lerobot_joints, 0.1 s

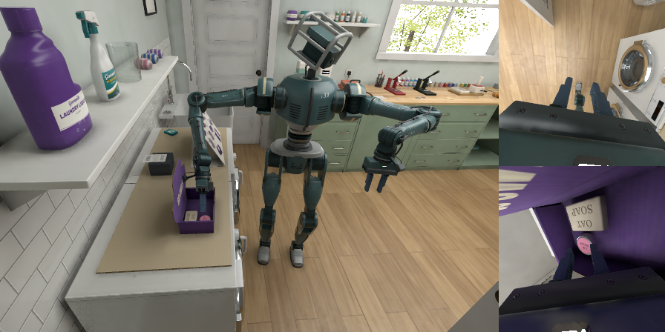R joints 78 78 -113 96 58 -18 123, 504 -434 918, 64 11 -76, -75 -11 -65, 31. L joints 96 49 -93 101 89 -86 52, 493 226 1088, 11 -1 -99, 0 -100 1, 36. Torso joints 492. Base. Camera 1283 -205 1671, -83 -4 -55, -8 100 4
{"right_j1.pos": 78.3, "right_j2.pos": 77.7, "right_j3.pos": -112.8, "right_j4.pos": 96.1, "right_j5.pos": 58.3, "right_j6.pos": -17.6, "right_j7.pos": 123.0, "right_grip.pos": 28, "left_j1.pos": 96.1, "left_j2.pos": 49.1, "left_j3.pos": -93.2, "left_j4.pos": 100.6, "left_j5.pos": 89.5, "left_j6.pos": -86.2, "left_j7.pos": 51.7, "left_grip.pos": 32, "t1.pos": 492.5, "forward.pos": 0.0, "left.pos": 0.0, "turn_left.pos": 0.0}

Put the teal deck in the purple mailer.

{"right_j1.pos": 78.7, "right_j2.pos": 77.8, "right_j3.pos": -112.9, "right_j4.pos": 96.2, "right_j5.pos": 59.2, "right_j6.pos": -17.9, "right_j7.pos": 122.1, "right_grip.pos": 28, "left_j1.pos": 96.1, "left_j2.pos": 49.1, "left_j3.pos": -93.2, "left_j4.pos": 100.6, "left_j5.pos": 89.5, "left_j6.pos": -86.2, "left_j7.pos": 51.7, "left_grip.pos": 32, "t1.pos": 492.4, "forward.pos": 0.0, "left.pos": 0.0, "turn_left.pos": 0.0}
